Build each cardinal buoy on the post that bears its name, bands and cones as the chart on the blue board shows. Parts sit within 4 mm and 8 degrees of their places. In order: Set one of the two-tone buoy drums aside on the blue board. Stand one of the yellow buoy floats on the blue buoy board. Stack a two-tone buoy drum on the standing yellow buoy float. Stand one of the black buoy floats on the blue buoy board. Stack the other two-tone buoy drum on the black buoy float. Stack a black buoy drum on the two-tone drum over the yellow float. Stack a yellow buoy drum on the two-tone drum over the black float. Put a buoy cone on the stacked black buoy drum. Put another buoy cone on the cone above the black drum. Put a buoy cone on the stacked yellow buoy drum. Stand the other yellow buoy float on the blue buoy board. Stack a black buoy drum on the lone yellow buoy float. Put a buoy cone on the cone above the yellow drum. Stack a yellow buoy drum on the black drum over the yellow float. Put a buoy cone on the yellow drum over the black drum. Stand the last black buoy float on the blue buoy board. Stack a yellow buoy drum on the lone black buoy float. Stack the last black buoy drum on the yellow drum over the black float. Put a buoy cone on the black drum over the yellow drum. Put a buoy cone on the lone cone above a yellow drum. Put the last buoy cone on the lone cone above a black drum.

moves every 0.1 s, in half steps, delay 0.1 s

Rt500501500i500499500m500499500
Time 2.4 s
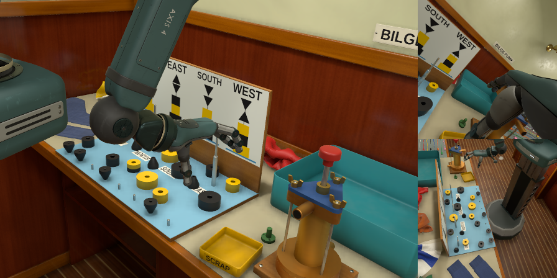C524 R512591429539588528576452544096t515488623i521606624m504606625e497476415

R494504513497494499500t500504501i500497501
R483508534493486500500t500516504i500490503m500494501
R471514553488478500500t500502501i500498501m500497500
R466516563483472499500
R464516564482470497500
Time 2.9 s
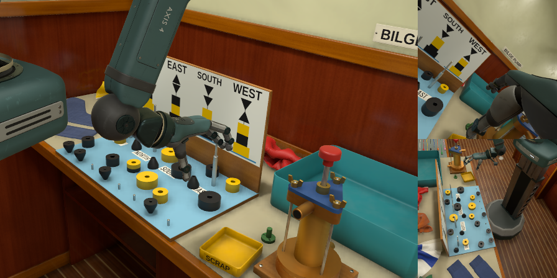C524 R507594436536589526570455555090t515496625i521600626m504602626e494475419

R464516564481468495500
R464516564481468495500
R465516561481470495500
R466516560481470495500
R465514558480470494500
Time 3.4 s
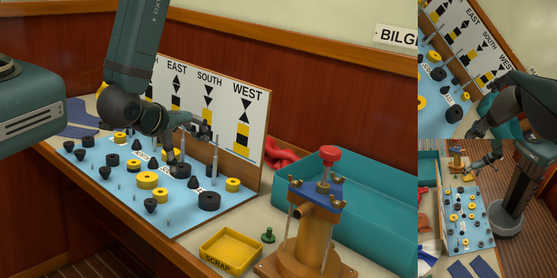C524 R498598452534592520549465580095t515492624i521602626m504603625e483473430

R465514558481470493500
R465514558483470491500
R465516558482470490500
R464516557482470490500
R464516557484470489500
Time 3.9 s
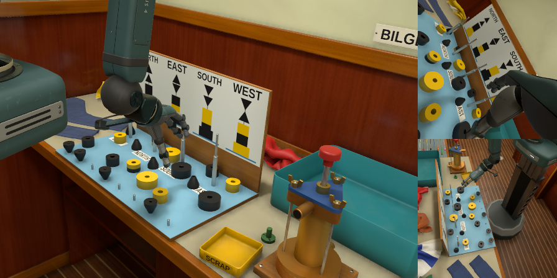C524 R490603467537592513522477595095t515492624i521602626m504603625e472471437

R464514559484470489500
R462516561484470489500
R462516561486470488500
R460518562486470488500
R459518564486470488500
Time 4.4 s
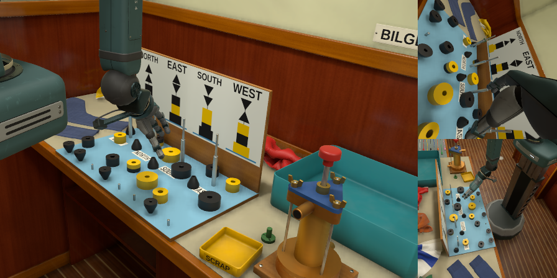C524 R481607483544589511493491599095t515492624i521602626m504603625e463472443

R457520568487468487500
R455520569489468486500
R453520573490468487500
R451522577490470487500
R450524584490470487500
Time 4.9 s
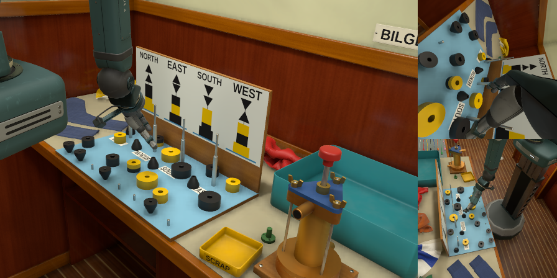C524 R471612501551585515464505593095t515492624i521602626m504603625e453477449

R453526589490470487500
R469528596493474488500
R490530600494480490500
R515528594495488491500
R536524583496494493500
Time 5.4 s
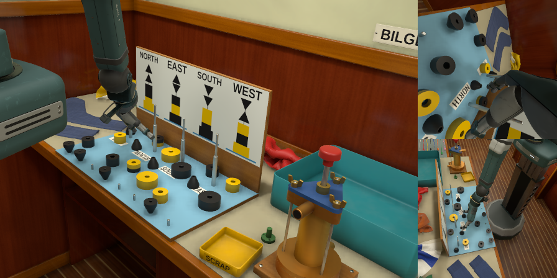C524 R464620526556580520445518582095t515492624i521602625m504603625e446490455

R544518565499498494500
R538512547500500496500
R525506527
hold
hold
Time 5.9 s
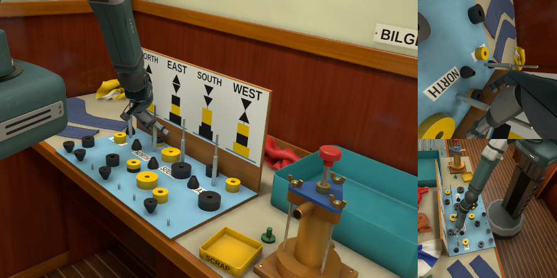C524 R473623539559578519445522581095t515492624i521602625m504603625e449503456

R500502500
R502516503
R505530504
R504534502
R503530501
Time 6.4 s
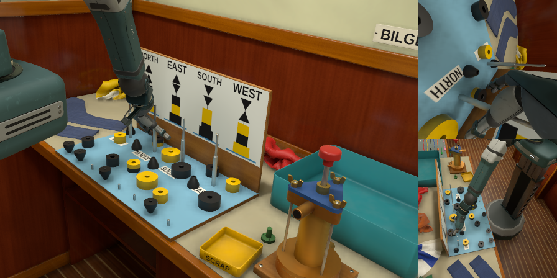C524 R474627540559578519445522581095t515492624i521602626m504603625e449507456

R501524495
R501516490
R503506486500500500500
R503502482
R505500481
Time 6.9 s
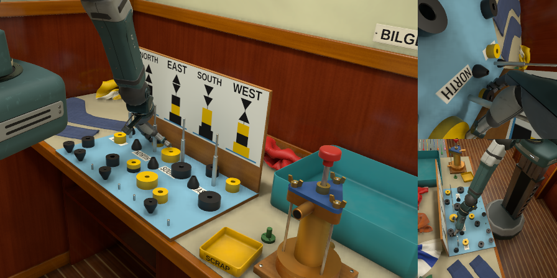C524 R475632537560578519446522581095t515492624i521602625m504603625e450511456

R506500480500502500500
R507500481
R507500484500502500500
R505498490
hold
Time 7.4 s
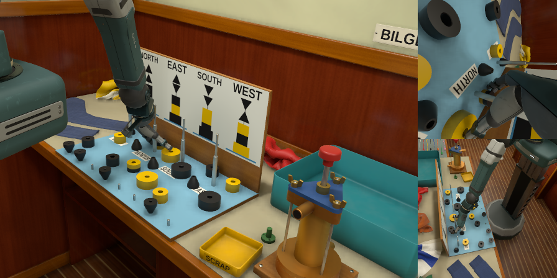C524 R476632533560578519447522582095t515492624i521602625m504603625e451508456

R502500499
hold
R500498500
R497480502503498498500
R494464506507496496500
R487464510515494493500
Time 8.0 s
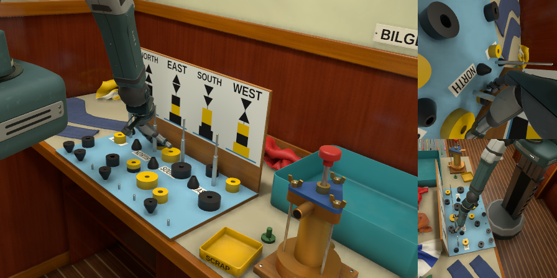C524 R476629533561577520446521582095t515492624i521602625m504603625e451506456

R481470511524492490500
R479478512526490489500
R482482513523492488500
R489490509515494493500
hold
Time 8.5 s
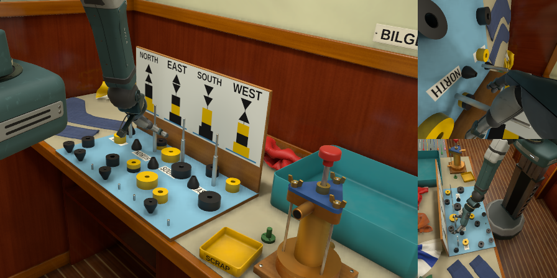C524 R471622537565566538442510581095t515492624i521602625m504603625e448503456

hold
R500500500500500500500
hold
Rt500499500i499501500m500493500
Rt500498499i497502499m500474494
Rt500497499i495503499m501451475
Rt500496499i495504498m502450455
Rm502469461
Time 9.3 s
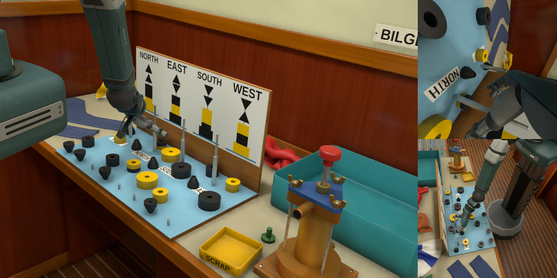C524 R471622537565565539442510581083t515491624i518602625m504575618e448503456

Rm501489477
hold
Rm500499494
Rm500500495
Rt500504501i500492502
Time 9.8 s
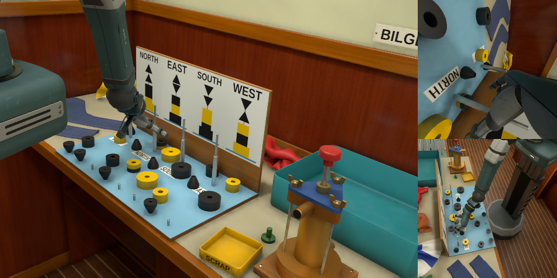C524 R471622537565565539442510581072t515488623i515606624m506543578e448503456

R503502501t500512502i500482502
R505506504t500512501
R506508506t500513500i500488500
R506508506500502500500t500510500i500489500
R508508505t500512500i500490500
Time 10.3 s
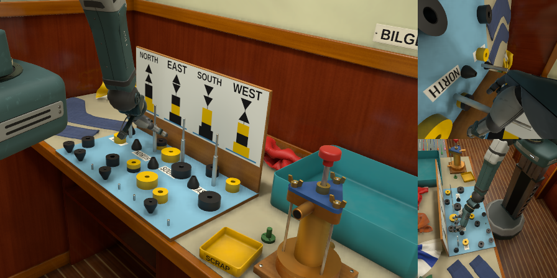C524 R472623538565565539442510581050t515501625i515588626m506544574e448505456

R508510505t500512500i500496500
R507510508t500501500
R507510508t501507500i501490499m500500499
R505510504t500501500i500497500m501500500
R505506504t500503500m500500501
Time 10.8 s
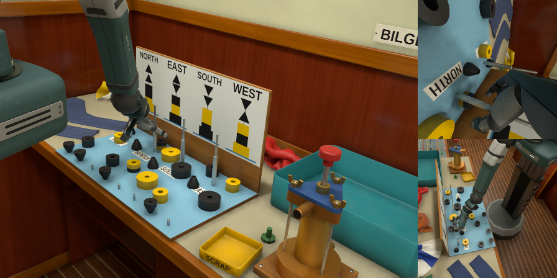C524 R474626540565565539442510581034t515512625i515578625m506544574e449508456

R505504504t500502500m500500501
R505504504501502502500
R502504503
R500502500500500500500
hold
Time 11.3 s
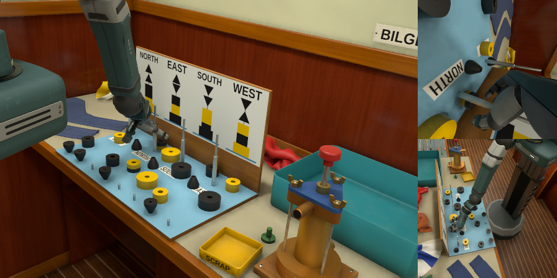C524 R475627541565565538443509582029t515516625i515577626m506544575e449510456

hold
R500516500
R500532500
R500536500
R499530498t500505500i500495500
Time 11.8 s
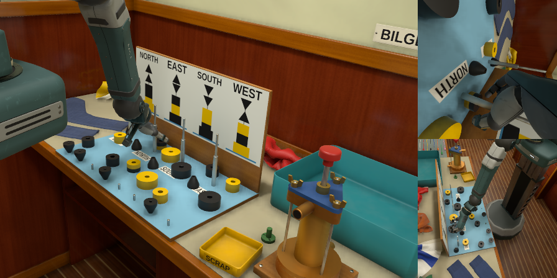C524 R475630541566565538443509582029t515516625i515577626m506544575e449514456

R499518498
R498508501t500505500i500495500
R500504500t500505500i500494500
R500502500t500505500i500494500
Rt500503499i500497499m500500499
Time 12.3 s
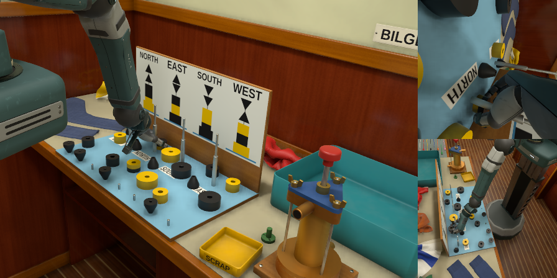C524 R475635541566565538443509582022t515521625i515572626m506544575e449518456

Rt500507498i501493498m500500498
Rt501511497i502489497m500500497
Rt501512498m500500497
R500496500t501512498i501488498m500500497
R500474500m500500497
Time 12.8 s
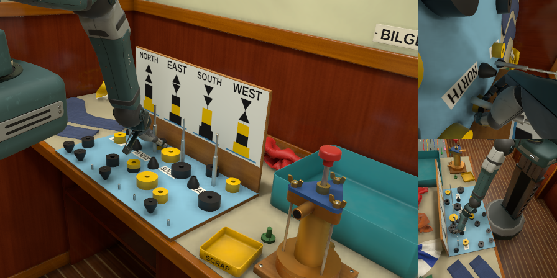C524 R475635541565565538443509582020t515522624i516570625m506544572e449518456

R500448500m500500497
R500418500i501488497m500500497
R502398499
R502388499m500500497
R499388498
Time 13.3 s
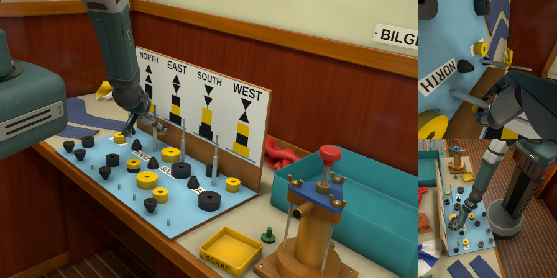C524 R475619541565565539443509582019t516523624i515570625m506544567e449502456

R492390495497498499500m500500497
R484400489
R469434479500496500500
R453476472500494500500m500501499
R441526472500490500500
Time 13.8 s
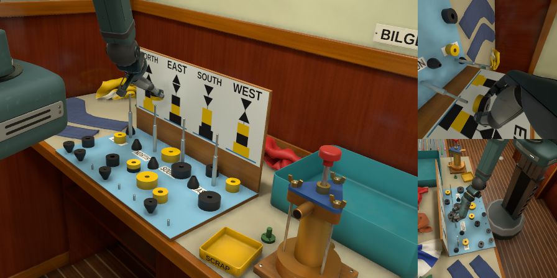C524 R470593538565565540441510580019t516523624i515570625m506544564e446478451

R436562476500490500500
R439586476500490500500
R444594480500490500500
R446596484500490500500
R447596485500490500500
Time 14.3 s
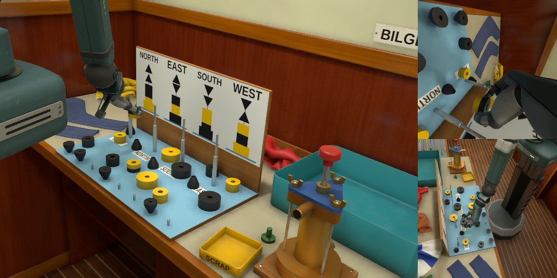C524 R455609532561565545434510575020t516523624i515570625m506545563e440487455

R450592486500492500500
R458584488500492500500
R471564492
R485546495t500508498i501491498
R492524498t500503500i501497500
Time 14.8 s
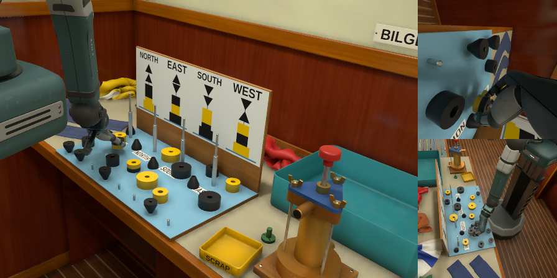C524 R444632529558565549429510570020t516523624i515570625m506545563e434507458

R496510500t500499500i500501500
R497502499500500500500t500497500i500503500
Rt500496500i500505500
R500500500t500495500i500506500m500499505
Rt500497500i500504500m500500506
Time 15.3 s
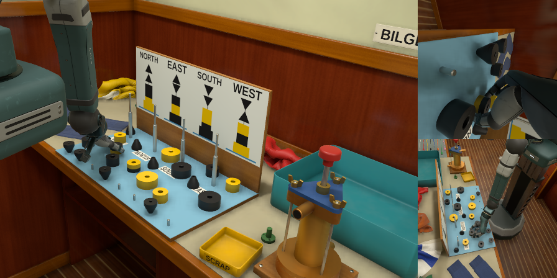C524 R443635528557565549429510570025t515519624i515573625m506545563e434511458

Rm500500506
R500496500m500500506
R500478500m500499505
R505458497500502500500t500494500i500505500
R528454488501506502500t500491500i500509500m500500502
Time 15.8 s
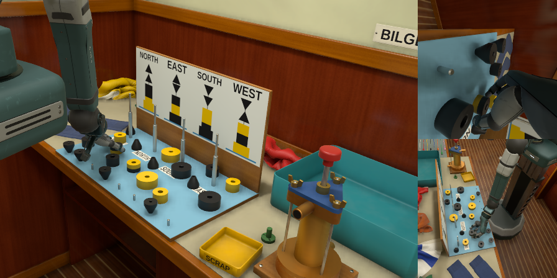C524 R443633529557565549429510570029t515517624i515577625m506544572e434509458

R553462480503514505500
R578476471505522509500
R592488467507526512500
R601496467510530513500
R603500473510530513500
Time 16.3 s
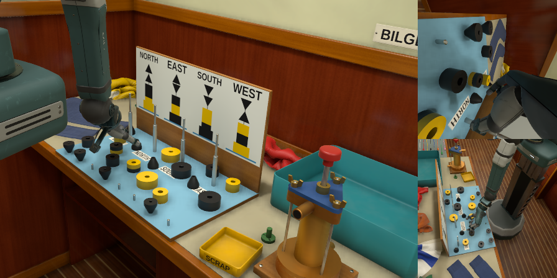C524 R458625523560567543439503579042t515508624i515586625m506544574e442500457

R599504489512528512500
R593506507511524510500
R571508518506518506500
R547508523505510504500
R521506515
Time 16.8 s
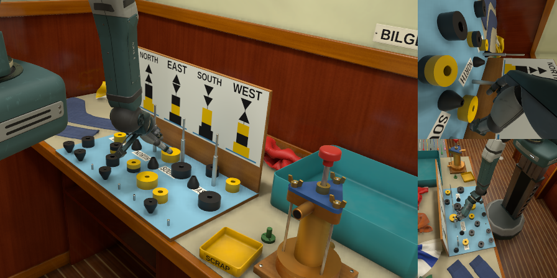C524 R481626521562570535460491591042t515508624i515586625m506544574e456504454

R508502505
hold
hold
R499516498498500501500
R499530498
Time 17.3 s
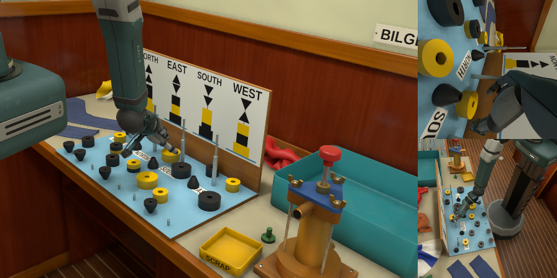C524 R484627523563570535461489592042t515508624i515586625m506544574e457506454

R499536498
R500528500t500506500i500496500
R500520500
R500510500i500495500
Rt500504500i500495500
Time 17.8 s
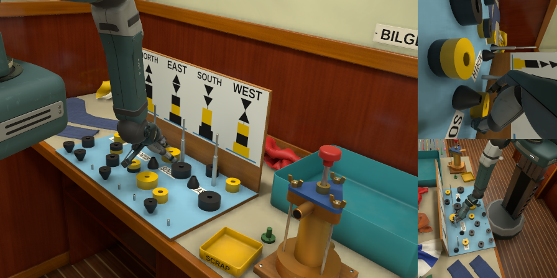C524 R484635523562570534462490592036t515512624i515583625m506544574e457513454

Rt500498500i500495500
Ri500495500
Rt501503500i501496500
Rt501511499i501493499m500500497
Rt501516498i501490498
R500496500m500500497
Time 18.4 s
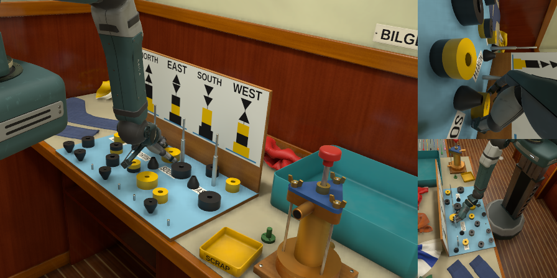C524 R484635523562570534462490592033t515512624i515578626m506544574e457514454

R500476500t501515498i501487498m500500497
R500452500502500499500i501486498m500500497
R500426500m500500497
R500406500m500500497
R500396500
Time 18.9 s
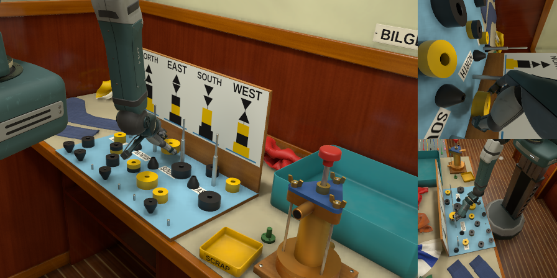C524 R484626523563570535461489592032t515515624i515579625m506544569e457505454

R498396501m500500497
R491400508500498500500
R480410517500496500500m500500497
R463436532500492500500
R449462543500488500500
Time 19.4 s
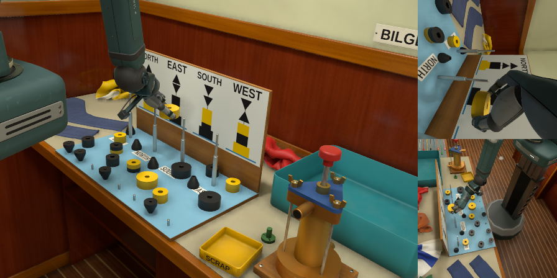C524 R481599525562570536460489591032t515515624i515579625m506544565e454481450

R452486541500490500500t500514498m500501499
R462498530500492500500
R479502515
hold
hold
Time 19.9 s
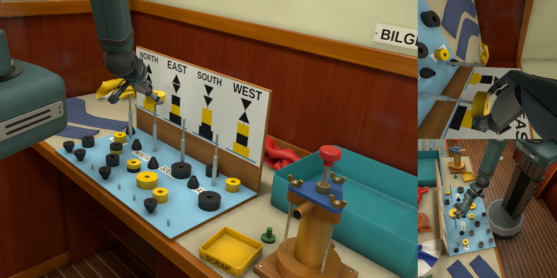C524 R471594533559570540453489588032t515515624i515579625m506545563e448478450

hold
R499512498
R499524498498500501500
R500536500
R500546500
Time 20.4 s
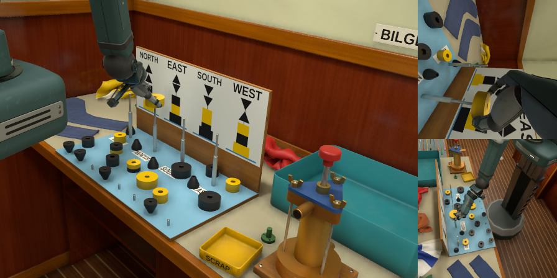C524 R471598533559570540453490588032t515515624i515579625m506545563e448480451

R500560500
R500566500
R500556500
R499546498
R499552498
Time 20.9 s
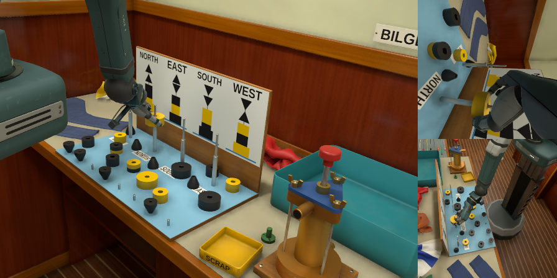C524 R471613534559570540453490588032t515515624i515579625m506545563e449493455

R499568498
R500578500
R500578500
R497560499
R497540499t500510499i501489499
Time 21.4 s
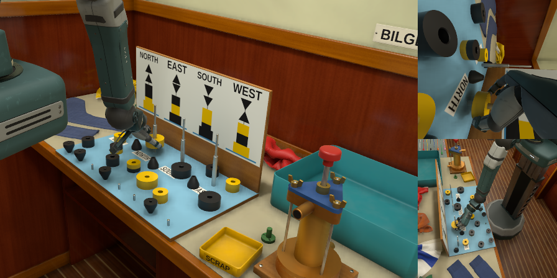C524 R471631533559571539453490588032t514515624i515578625m506545563e449510456

R498522501t500503500i500496500
R500510500t500499500i500501500
Rt500497500i500503500
Rt500495500i500505500
Rt501493500i500507500m500499505
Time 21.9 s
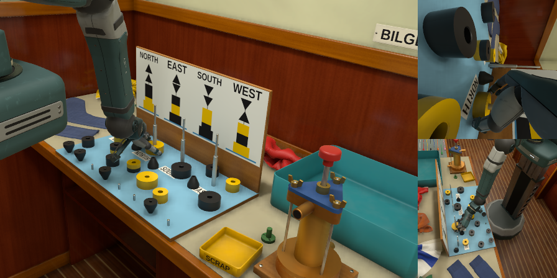C524 R471635533559570540453490588036t514512624i514581625m506545563e449517456

Rt501495500i500505500m500499506
Rt501498500i501502500m500500507
R500496500m500500506
R500478500m500500505
R497460499499500503500t500506500i500494500m500500504
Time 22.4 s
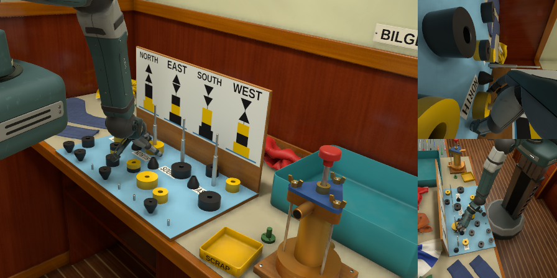C524 R471635533559570540453490588043t515507624i515586625m506544571e449516456

R487458498493504511500m500500502
R478468499487510522500i500494500
R477478500487514529500t500504500i500495500
R479488501487516529500t500503500
R482492501487518529500t501499500i500499500
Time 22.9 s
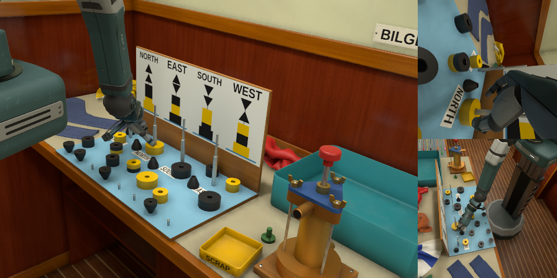C524 R466627533549582530462490592032t515514624i515578625m506544574e448505457

R484494500487520529500t501504500i501495500m500500499
R487494501492522529500t500502500i500499500m500500501
R488496500493524527500t500505500i500496500m500500499
R488498500493524527500t499500500i500502500m500500501
R488498500495524526500i500502500
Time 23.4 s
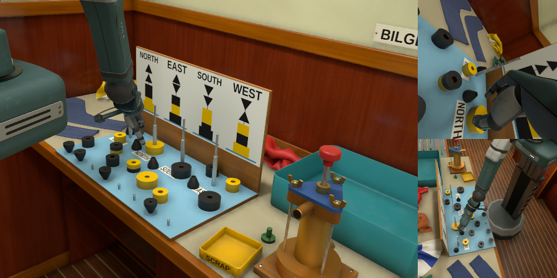C524 R462626532530594514483491598027t515517624i515575625m506544574e447500456

R488498500497524525500t500499500
R490498499497526525500
R492500498497526525500
R493500500498526524500
R492500498500526523500
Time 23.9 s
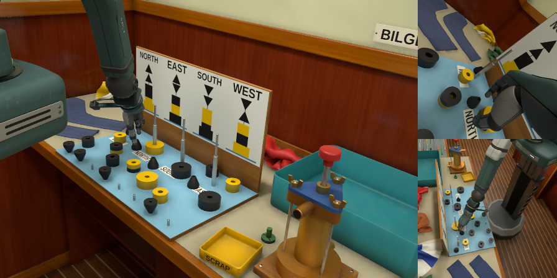C524 R458626532509599506508493599029t515516624i515577625m506544575e447499456

R492500498503528524500
R491500496503528524500
R491500496505528523500
R491500496506526522500
R490502495507526524500
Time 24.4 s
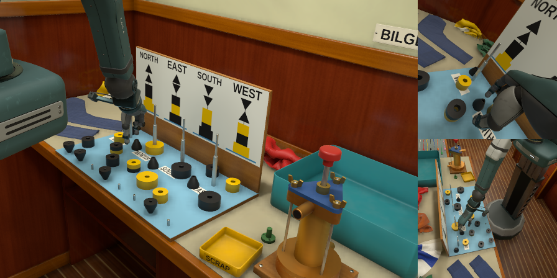C524 R455626531489599509535495594029t515516624i515577625m506544575e446499456

R490502495507526524500
R488502496509526523500
R487502494512526523500
R484502493512526523500
R481502493515524524500
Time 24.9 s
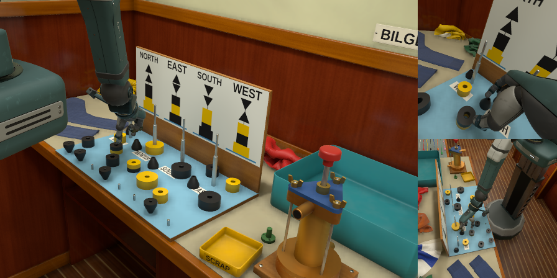C524 R451626530472593522557497582029t515516624i515577625m506544575e446499456

R479504492516522523500
R476506491516520523500
R474504492514516519500
R482502494510508513500
hold
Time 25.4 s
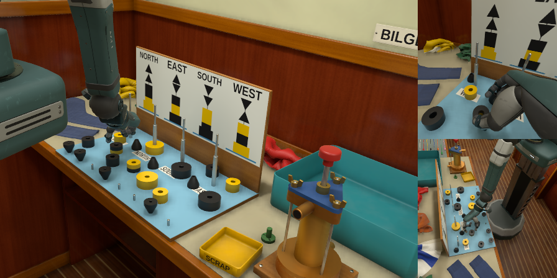C524 R445627529460583540571500570029t515516624i515577625m506544575e443502457

hold
R500500500500500500500
R500502500
R500516500
R501530502
R501534502
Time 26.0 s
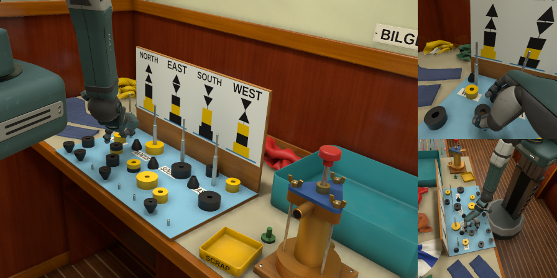C524 R444628529460582541571500570029t515516624i515577625m506544575e443503457

R500530500t500505500i500495500
R500520500
R502510499t500505500
Rt500504500i500496500
Rt500504500i500496500
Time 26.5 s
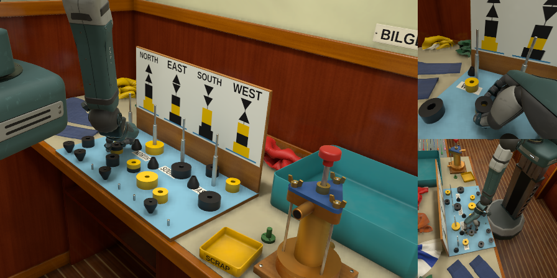C524 R444635529460582541571500570023t515521624i516573625m506544575e443510458

Rt500499500i500498500
Rt500503499i500497499m500500499
Rt500508498i500492498m500500497
Rt501512498i501489498
R500496500i501490498m500500497
R500474500t501511498i502489498m500500497
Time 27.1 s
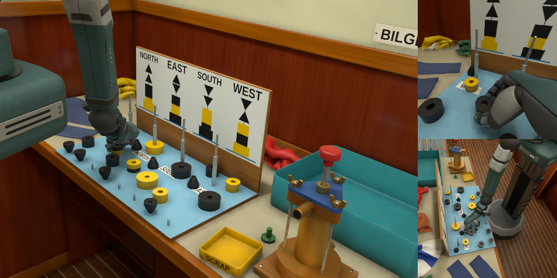C524 R445635529460582541571500570019t515522624i515570625m506544572e443510457

R502448499498500501500i501489498m500500497
R511420498498502501500m500500497
R521404496500504500500t501511498m500500497
R536400494500506500500
R549404492500510500500m500500497
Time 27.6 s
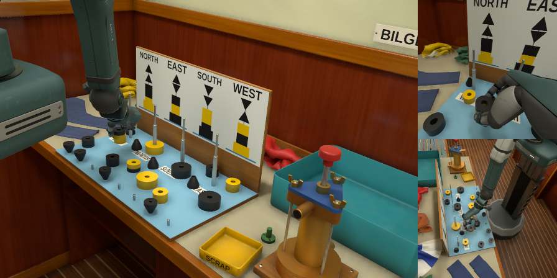C524 R447619529461582541573500569019t515523624i515570625m507544568e444495456

R560410492500512500500
R568418496500512500500m500500497
R572436510500512500500
R572456522498512501500
R560478529498508501500t500511498m500501499
